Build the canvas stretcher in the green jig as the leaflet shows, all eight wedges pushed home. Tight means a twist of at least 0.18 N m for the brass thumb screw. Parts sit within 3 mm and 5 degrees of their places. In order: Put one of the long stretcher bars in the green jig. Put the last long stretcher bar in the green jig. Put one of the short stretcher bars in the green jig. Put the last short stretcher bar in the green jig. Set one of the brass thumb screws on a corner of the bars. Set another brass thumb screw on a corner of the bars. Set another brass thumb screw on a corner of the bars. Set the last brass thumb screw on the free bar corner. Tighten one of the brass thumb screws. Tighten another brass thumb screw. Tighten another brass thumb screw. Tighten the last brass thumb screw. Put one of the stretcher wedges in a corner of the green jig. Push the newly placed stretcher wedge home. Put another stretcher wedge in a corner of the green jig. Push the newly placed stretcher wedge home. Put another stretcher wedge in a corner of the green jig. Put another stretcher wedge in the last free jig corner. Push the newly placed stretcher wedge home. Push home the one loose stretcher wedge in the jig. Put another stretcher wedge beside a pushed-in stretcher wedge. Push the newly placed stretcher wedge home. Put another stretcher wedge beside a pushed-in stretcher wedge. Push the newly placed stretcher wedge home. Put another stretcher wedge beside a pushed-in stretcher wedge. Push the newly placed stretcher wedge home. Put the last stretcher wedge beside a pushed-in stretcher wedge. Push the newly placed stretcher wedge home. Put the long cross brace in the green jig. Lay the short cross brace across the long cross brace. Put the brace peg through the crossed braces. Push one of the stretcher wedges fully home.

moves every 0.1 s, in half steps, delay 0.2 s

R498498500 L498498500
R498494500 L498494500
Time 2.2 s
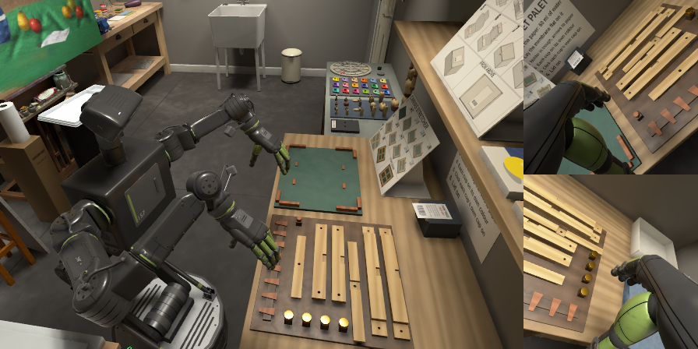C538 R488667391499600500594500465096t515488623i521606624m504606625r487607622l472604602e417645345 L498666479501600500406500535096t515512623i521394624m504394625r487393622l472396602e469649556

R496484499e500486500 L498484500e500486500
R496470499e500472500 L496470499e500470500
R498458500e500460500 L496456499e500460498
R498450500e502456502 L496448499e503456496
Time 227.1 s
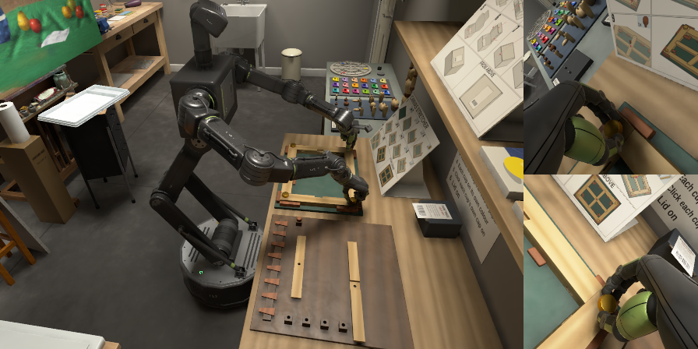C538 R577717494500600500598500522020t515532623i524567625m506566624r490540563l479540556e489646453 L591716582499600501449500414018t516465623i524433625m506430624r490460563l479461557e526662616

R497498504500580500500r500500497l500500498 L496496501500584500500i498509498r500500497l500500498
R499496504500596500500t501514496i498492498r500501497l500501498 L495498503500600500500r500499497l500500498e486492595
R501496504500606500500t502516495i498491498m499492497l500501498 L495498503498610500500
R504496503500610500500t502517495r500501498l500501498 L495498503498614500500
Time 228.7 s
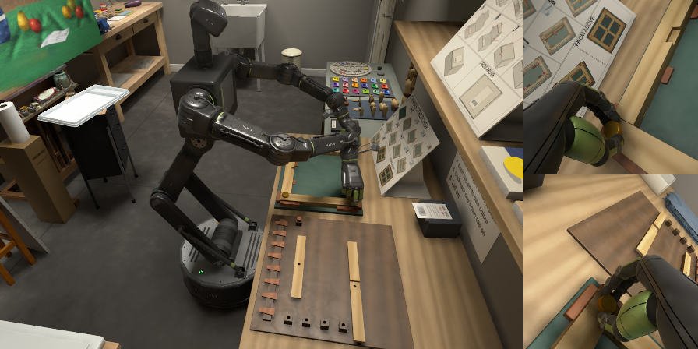C538 R579717494500600499513499401019t514531624i524565625m506565625r490543556l478542551e507655486 L591716584500600501425499566018t515466623i523435625m506431625r490458556l478458551e520654652

R496498499500422500500t500496500i501504500m500504500 L497498495502418500500
R494498497502412500500i500503500 L501498496502406498500
R494498497502406500500t500497500i499500500r500499501l500500501e457482418 L501498496500400498500t500501500
R494498497502404498500t501497500i499499500r500498504l501498503 L501496496500398498500t500504500m500502500r500500501l500500501
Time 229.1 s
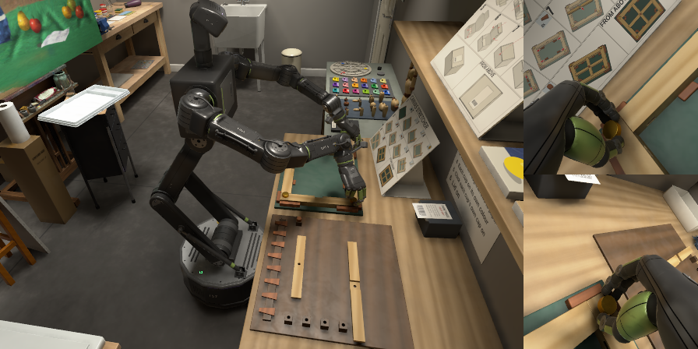C538 R578717495500600499558499419027t514528624i525569625m506569625r490543556l478542551e500653469 L591716583499600501402499522023t515468623i523432625m506428625r490458556l478458551e521658647

R494498497502404498500r500499503l500499503 L500496498502398500500m500504500r500501502
R494500497500406500500i500501500r500499506l501498505 L500498498502400500500t500504501l500501501
R496498497500414500500i500501500l500499503e479474470 L500500500502406500500r500500502l500500501e516500397
R498496498502426500500r500500502 L498498500502420500500t500501500m500503499r500500502l500500501
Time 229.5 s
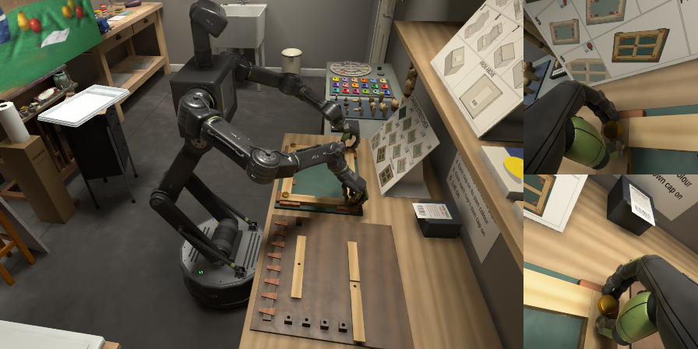C538 R577717494500600500597500477030t515525624i524569625m506570625r490541559l478541554e491650456 L592716583499600500414499449026t515472623i523432625m506429625r490458557l478458552e525662629

R500494498502438498500r500500502l500500502 L498496502502434500500l501500501
R498496500500446498500r500500502l501499502 L498498502502442502500m500504499
R498496498500466498500r500499503l501499502e506496503 L496498499500464502500
Rr500500502l501500502 Lm500504499l500501501
